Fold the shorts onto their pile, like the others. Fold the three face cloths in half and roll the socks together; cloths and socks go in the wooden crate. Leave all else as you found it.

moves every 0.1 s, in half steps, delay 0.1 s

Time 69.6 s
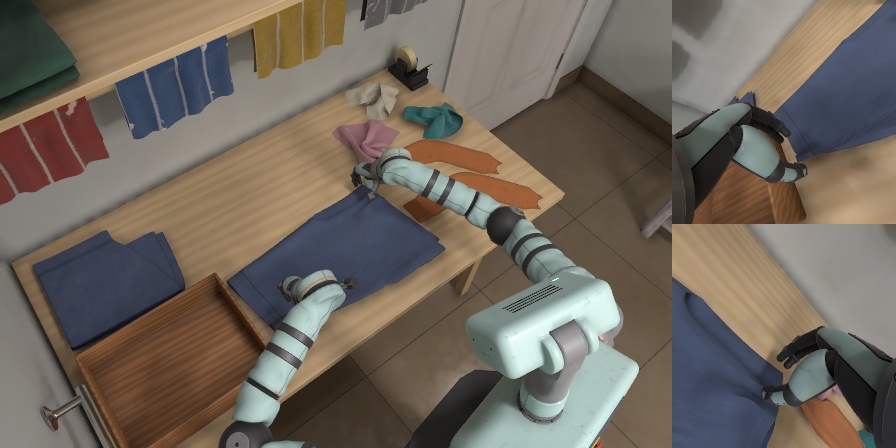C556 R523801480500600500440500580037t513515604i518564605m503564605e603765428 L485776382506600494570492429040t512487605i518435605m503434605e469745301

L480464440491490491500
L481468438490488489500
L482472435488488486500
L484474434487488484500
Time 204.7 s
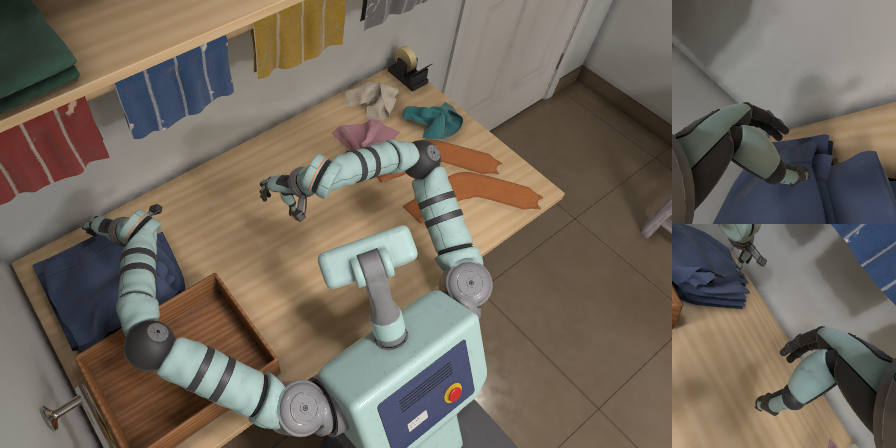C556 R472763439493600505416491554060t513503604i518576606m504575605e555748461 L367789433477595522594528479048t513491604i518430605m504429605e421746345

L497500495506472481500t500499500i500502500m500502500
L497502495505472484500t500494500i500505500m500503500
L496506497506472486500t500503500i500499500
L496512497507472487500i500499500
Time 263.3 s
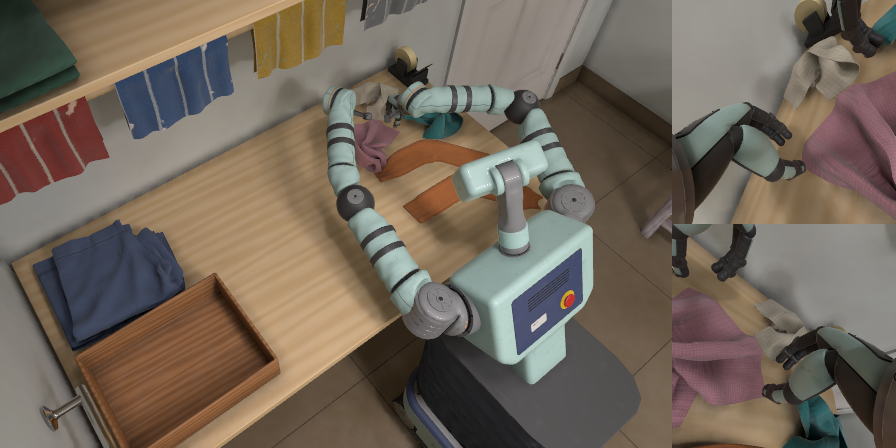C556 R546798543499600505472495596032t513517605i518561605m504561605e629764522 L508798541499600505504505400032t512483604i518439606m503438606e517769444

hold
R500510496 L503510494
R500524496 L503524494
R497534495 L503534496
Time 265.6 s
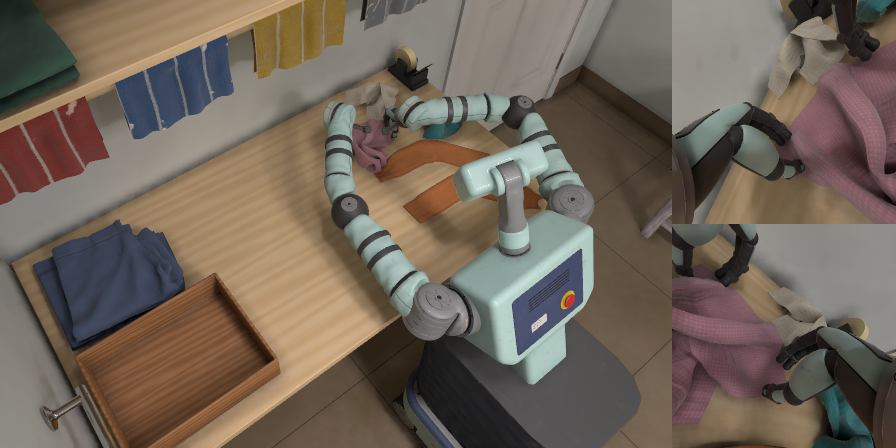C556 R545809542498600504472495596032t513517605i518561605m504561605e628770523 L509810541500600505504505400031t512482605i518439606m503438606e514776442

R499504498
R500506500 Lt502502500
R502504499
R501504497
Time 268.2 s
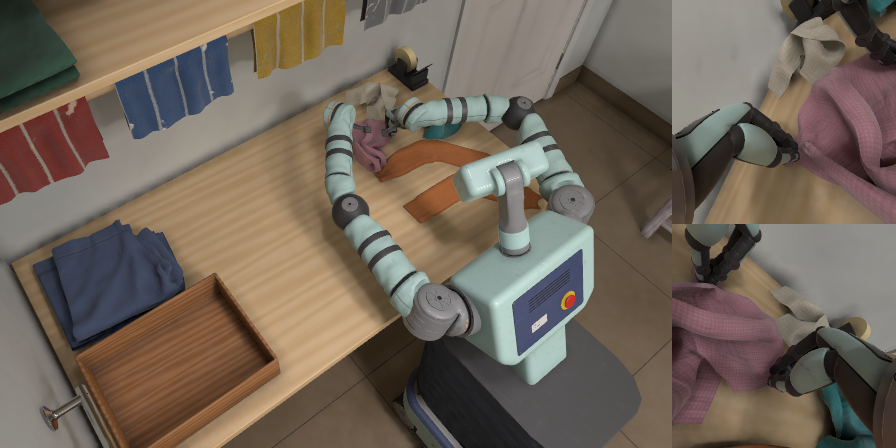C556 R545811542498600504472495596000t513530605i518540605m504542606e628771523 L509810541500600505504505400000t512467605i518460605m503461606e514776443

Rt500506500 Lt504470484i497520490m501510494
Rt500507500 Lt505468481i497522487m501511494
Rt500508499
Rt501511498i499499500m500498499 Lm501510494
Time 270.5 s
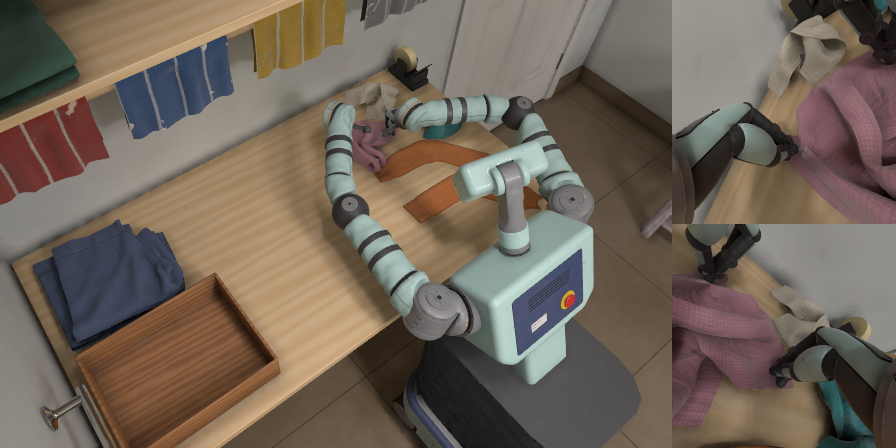C556 R545811542498600505472495596000t511545603i518540605m504532601e628771523 L509811541500600505504505400000t511461603i518464603m503462604e515776443

Rm501495497
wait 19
R499494498497500499500t506526484i497480488m501496498
R498490496495500498500t505514492i498489494m500503501
R498486496495500498500t503489501i500509501m499519504
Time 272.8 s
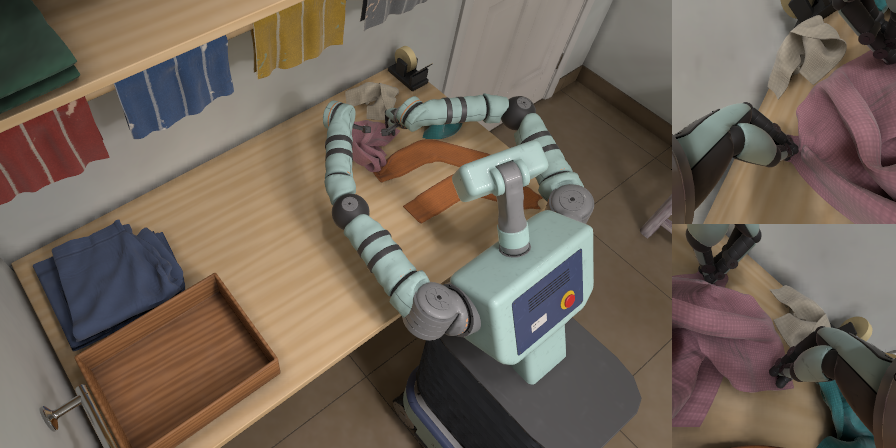C556 R545811542499600503472497596000t511546602i518538604m504532601e628771523 L509811541500600505504505400000t511461603i518464603m503462604e515776443

R498486496495500498500t502474503i500522502m498531506
Rt501469503i500520501m499530505
Rt500469504i501517502m499526507
Ri500510500m500513501
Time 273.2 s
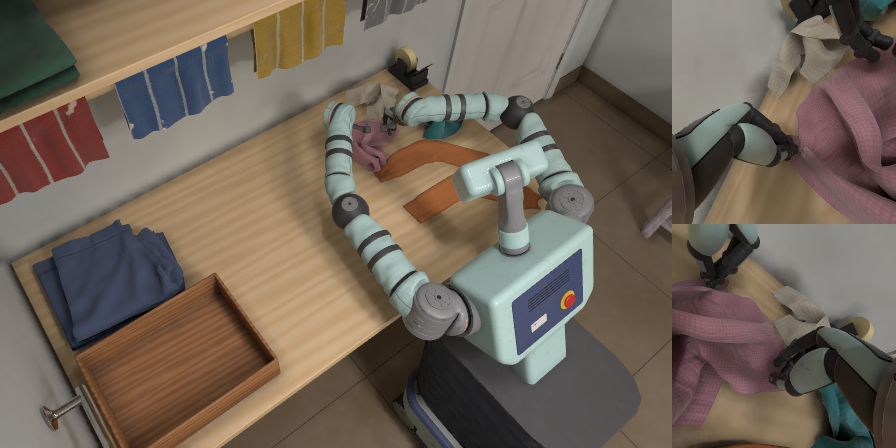C556 R545809542500600500472500596018t513526604i519557606m503557605e627769523 L509811541500600505504505400000t511461603i518464603m503462604e515776443

Rt500493500i499505499
Ri499503499
hold
hold
hold
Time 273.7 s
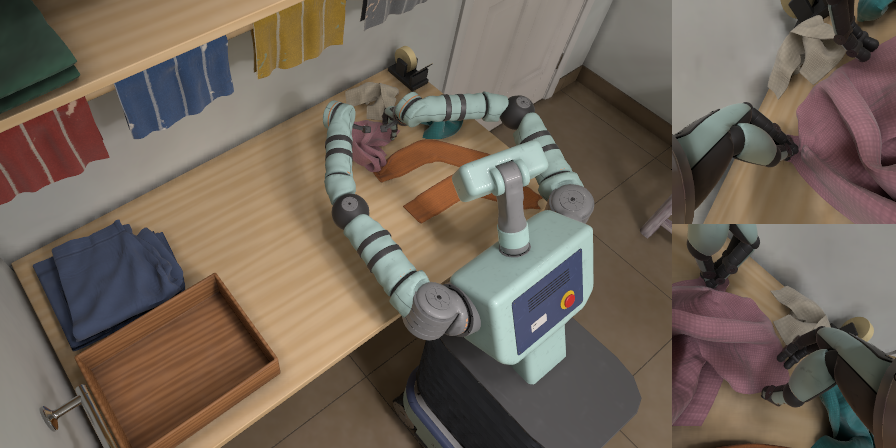C556 R545809542500600500472500596037t513515604i518564605m503564605e627770523 L509811541500600505504505400000t511461603i518464603m503462604e515776443

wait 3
R502500499
R502508499
R501512497
R499508498
R499506498
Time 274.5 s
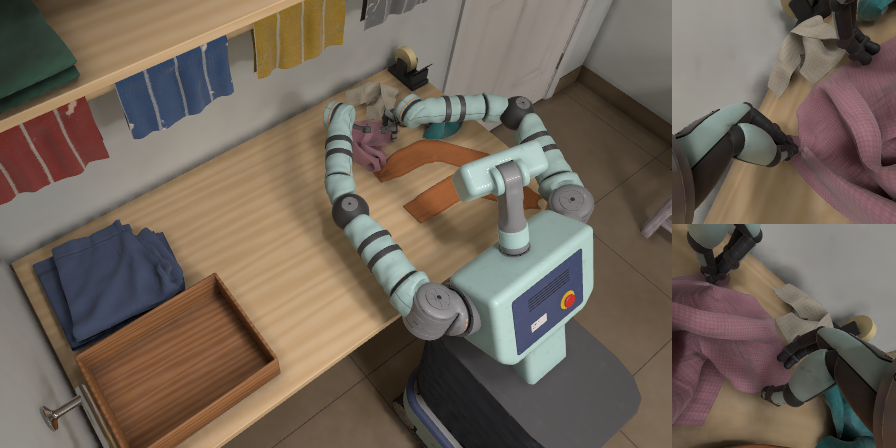C556 R545811542500600500472500596037t513515604i518564605m503563605e627770523 L509811541500600505504505400000t511461603i518464603m503462604e515776443

hold
Rm501501501
R501504497t500501500
Ri500500501
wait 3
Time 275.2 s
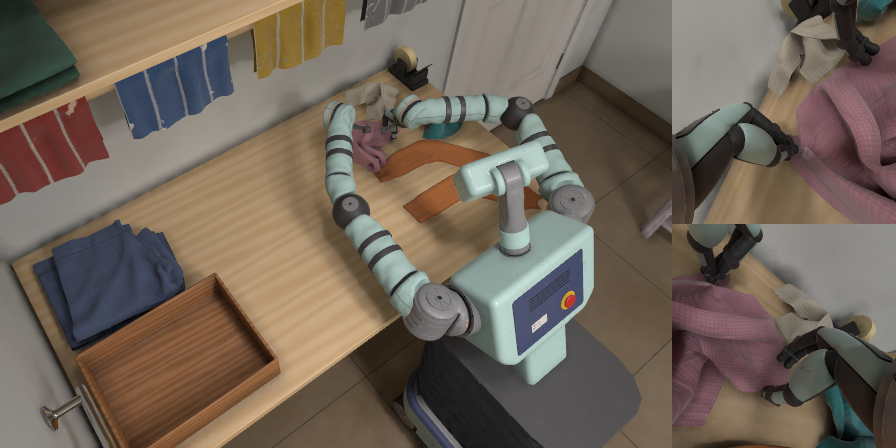C556 R545811542499600501472499596036t513515604i518564606m504563605e627771523 L509811541500600505504505400000t511460603i518464603m503462604e515776443

Rt500503500i500496500m500498500
Rt500505500i500494500m500495500
R499504498
Rt500504500i500493499m500495500
Rt500504500i500493499m500495500
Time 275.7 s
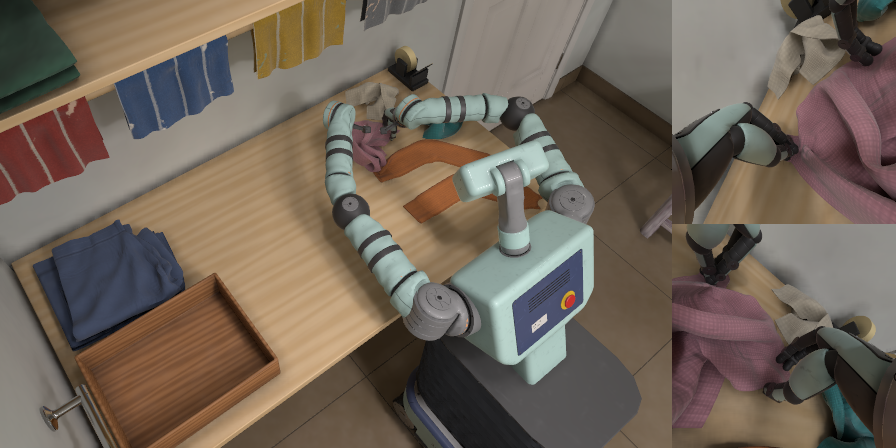C556 R545811542499600501472499596028t513519604i518561606m504559605e627771523 L509811541500600505504505400000t511460603i518464603m503462604e515776443

Rt500504500i500494500m500495500
R501502497t500504500i500495500m500496500
Rt500505500i500495500m500496500
R501504497t500504500i500494500m500496500
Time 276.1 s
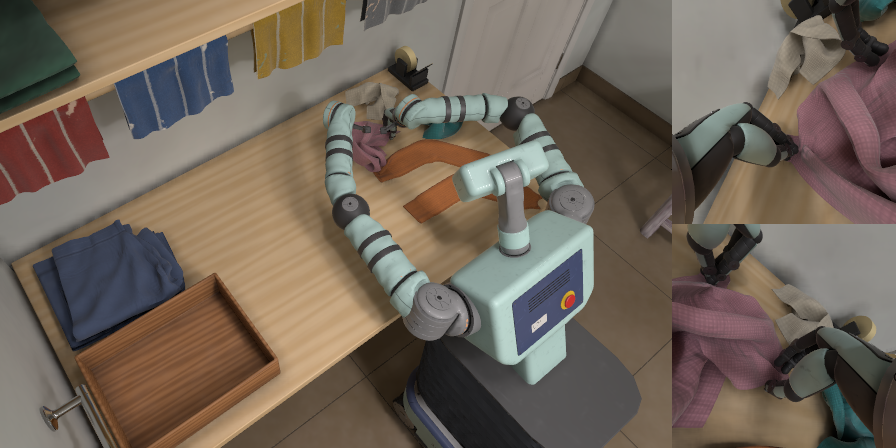C556 R545811542499600500472500596018t513523605i518554605m504554605e627771523 L509811541500600505504505400000t511460603i518464603m503462604e515776443

Rt500505500i500495500m500496500
Rt500505500i500494500m500496500
Rt500505500i500494500m500496500
Rt500505500i500494500m500496501
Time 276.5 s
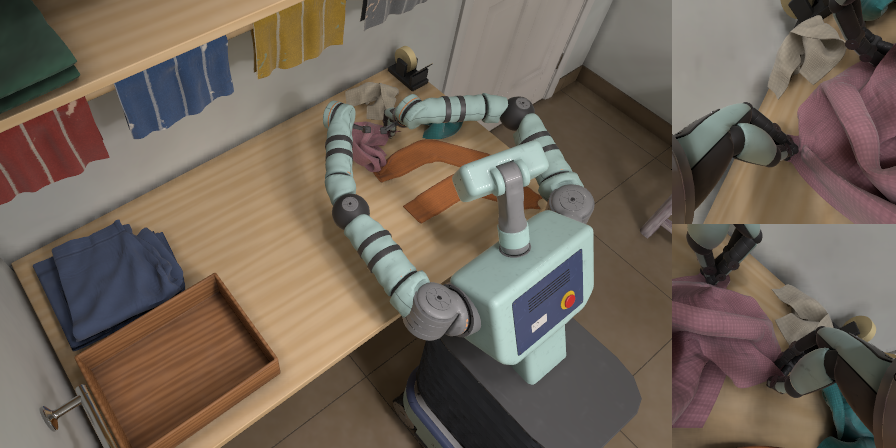C556 R545811542499600500472499596007t513529605i518549606m504549605e627771523 L509811541500600505504505400000t511460603i518464603m503462604e515776443

R501506497t500505500i500493499m500496500
Rt500505500i500493499m500495500
Rt500507500i500498499m500495500
R501504497t500503499m500495500
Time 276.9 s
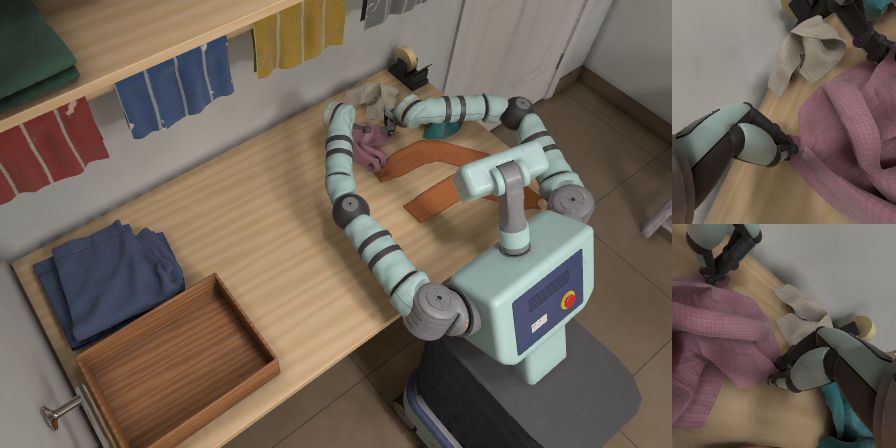C556 R545811542499600500472499596001t513531606i519545606m504545606e627771523 L509811541500600505504505400000t511460603i518464603m503462604e515776443

Rt501517494i498488495m500494497
Rt503530486i497479490m500490495
Rt505540477i496474485m501487492
Rt505540478
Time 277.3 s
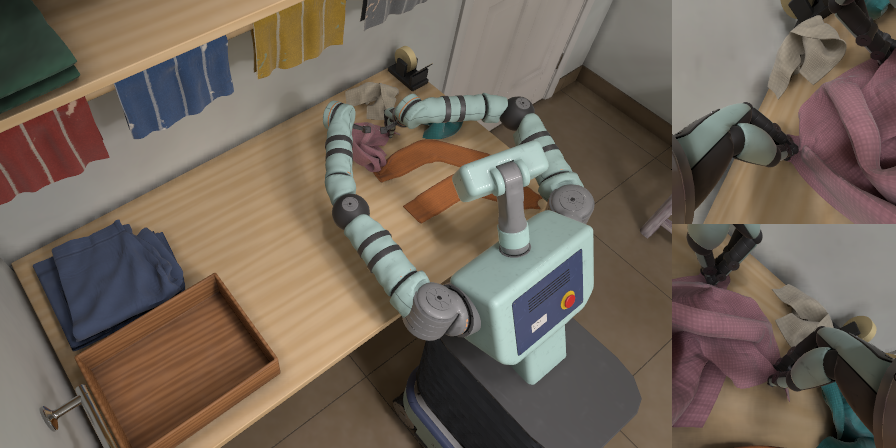C556 R545811542500600500472500596000t512531606i518543606m502543606e627771523 L509811541500600505504505400000t511460603i518464603m503462604e515776443

Rm503488493
hold
hold
R500486496500496500500 L500480491
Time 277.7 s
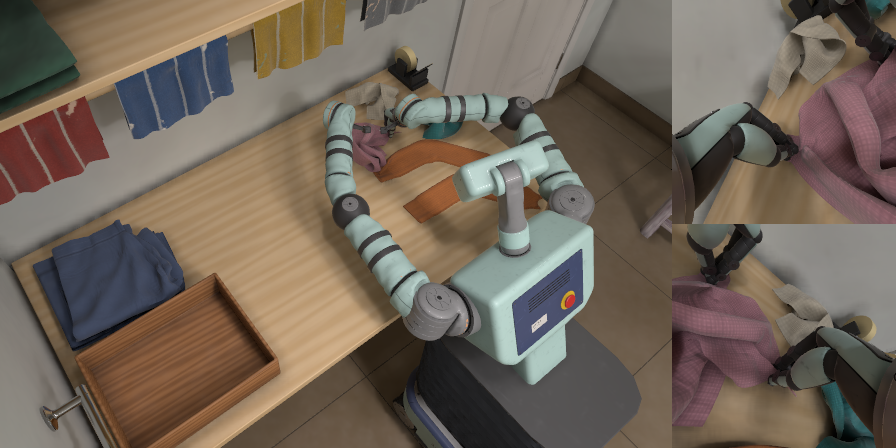C556 R545811542500600500472500596000t513532606i519543606m502543605e627771523 L509811541500600505504505400000t511460603i518464603m503462604e515776443

R501466493500490500500 L501460484
R502446490502488499500i496475486 L501444479500502500500
R503436485502486499500 L500436475
R501434481500482500500 L501434468500502500500
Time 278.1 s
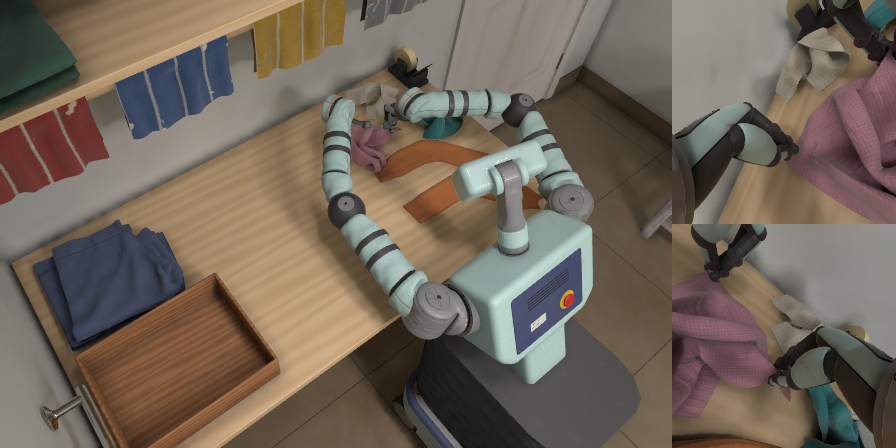C556 R545803541500600501465500594000t512532606i518542606m502544606e628768523 L508802539500600505503505400000t511460603i518464603m503462604e512773441

R501436481500480500500 L499436464500504500500
R501438479500480500500 L497440463500504500500t503494498i499501499m500500499
R501444479500480500500 L497444463500504500500
R501452479500482500500 L499452464t504482492i498511495m501504497
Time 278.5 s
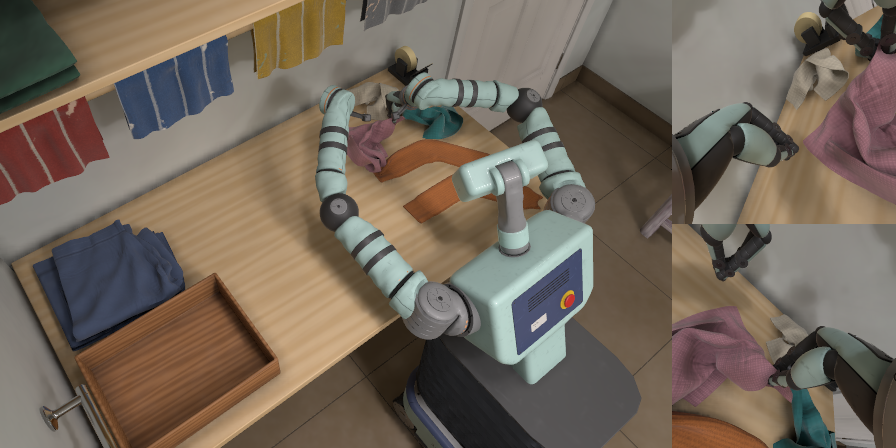C556 R545789537500600501451500587000t512531606i518542605m502543606e630762522 L508789532500600505500505400000t511461603i517461604m503461604e508767436

R501462481500486500500 L499462469500502500500t504485492i500510495m501504497
R502478487500492500500 L500478482t502494497i500505498m500502499
R502492495 L501492493t501503500i503497501m499499501
Li504497501
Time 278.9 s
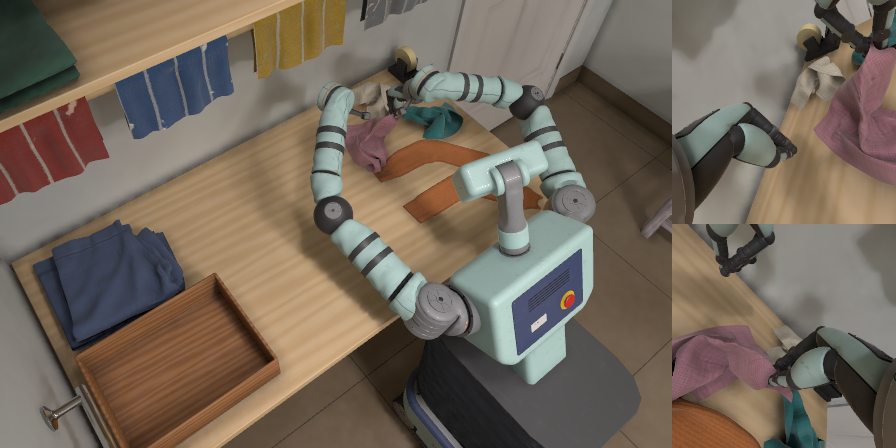C556 R545783534500600501444499583000t512531606i518541605m502543605e630759522 L507782527500600506499506400000t509461602i516462604m502458605e504763431

Li503497501
Lt501501500i502497501
hold
Lt500501500
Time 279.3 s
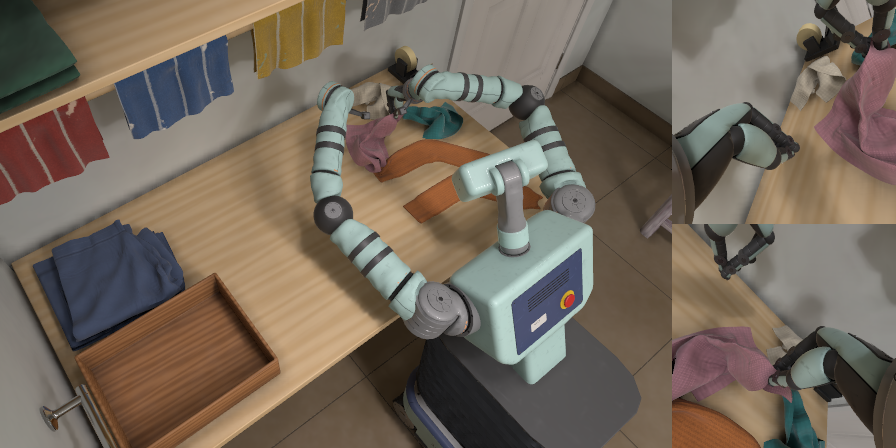C556 R545783534500600501444500583000t512531606i518541605m502543605e630759522 L507782527500600506499506400000t510462602i519462604m502458606e504763431

L504496498
Lt500501500
hold
L501498497i501496501
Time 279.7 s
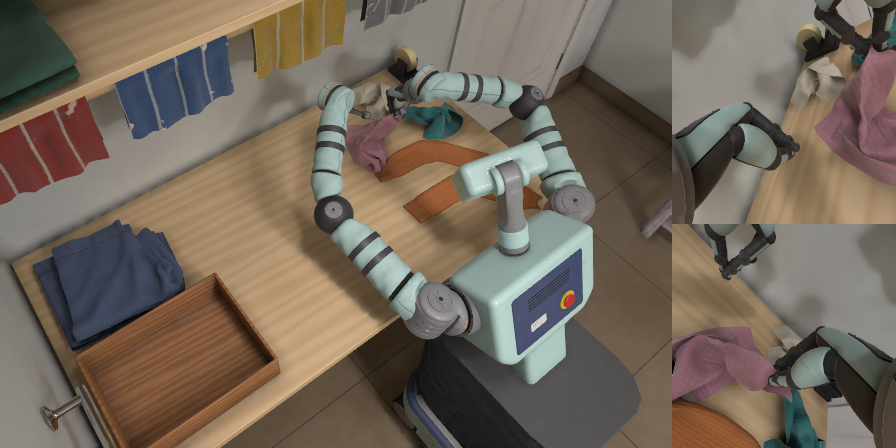C556 R545783534500600500444500583000t512531606i518541605m502543605e630759522 L507782527500600505499505400000t510462602i519462604m502458606e505763432

hold
Li502496501
Lt499501500
hold
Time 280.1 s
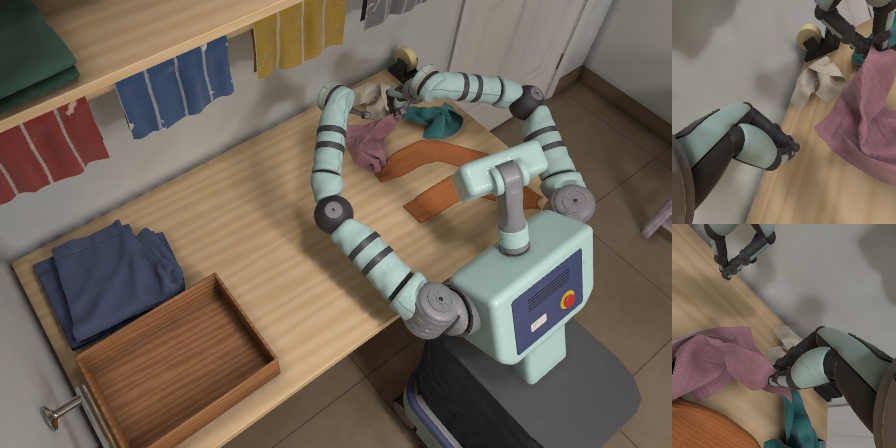C556 R545783534500600500444500583000t512531606i518541605m502543605e630759522 L507782527500600505499505400000t510462602i519462604m502458606e505763432

hold
hold
hold
hold
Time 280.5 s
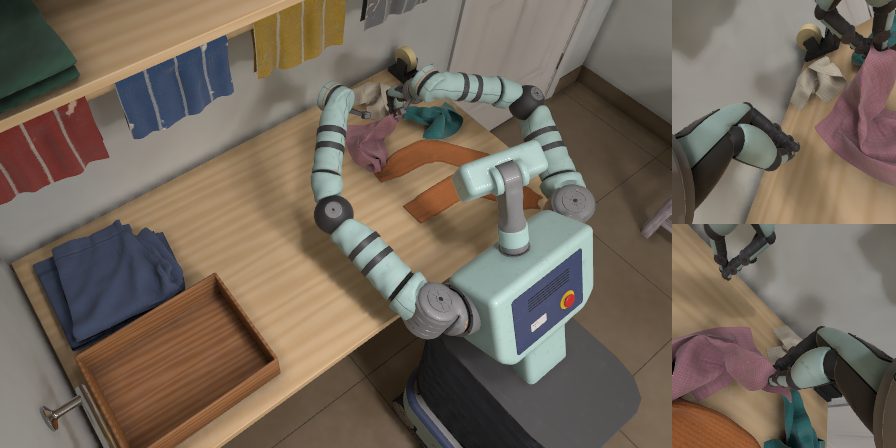C556 R545783534500600500444500583000t512531606i518541605m502543605e630759522 L507782527500600505499505400000t510462602i520462604m502458606e505763432

hold
hold
hold
hold
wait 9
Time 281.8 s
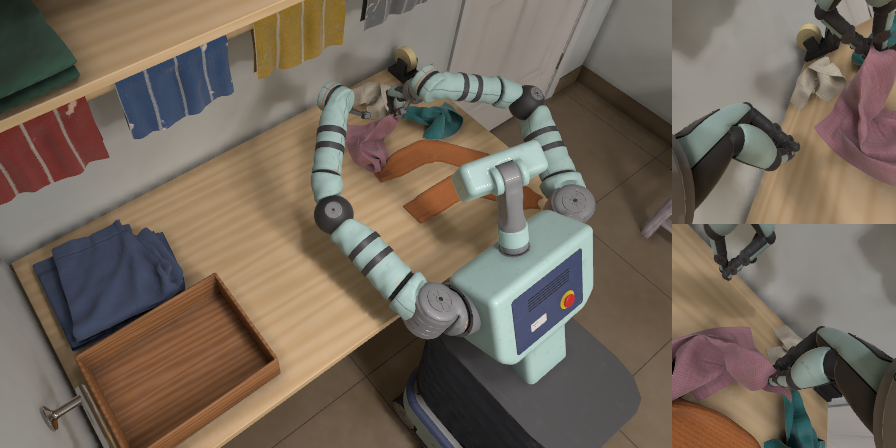C556 R545783534500600500444500583000t512531606i518541605m502543605e630759522 L507782527500600505499505400000t510462602i520462604m502458606e505763432

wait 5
Li501497501
hold
hold
hold
